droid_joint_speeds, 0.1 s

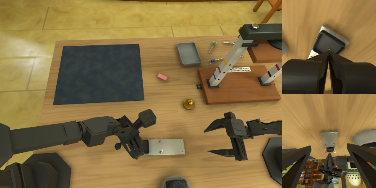R joints 68 -14 144 60 15 -74, 149 -129 854, 4 69 -72, -100 5 0, 66. L joints 66 3 128 27 30 -21, 167 110 802, -7 -42 -91, 90 36 -24, 0. Camera 19 139 1472, 47 -6 -88, -7 -100 3

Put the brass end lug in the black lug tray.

[0.00, 0.00, 0.00, 0.00, 0.00, 0.00, 0.00, -0.04, 0.01, 0.05, 0.08, -0.03, -0.13, 1.00]
